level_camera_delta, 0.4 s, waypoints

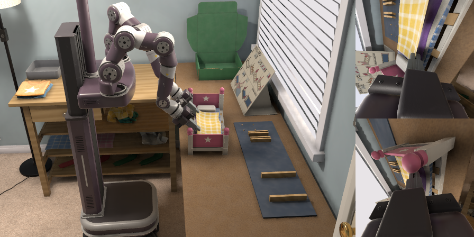R 74 1011 1639, 71 70 -2, -70 71 1, 2. L 76 1012 1816, 71 70 -6, -71 71 -1, 2. Base. Camera 1876, -1 50 86, 100 2 0

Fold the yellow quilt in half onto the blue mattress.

R499501500500500499499 L500501501500500500499 B500500500
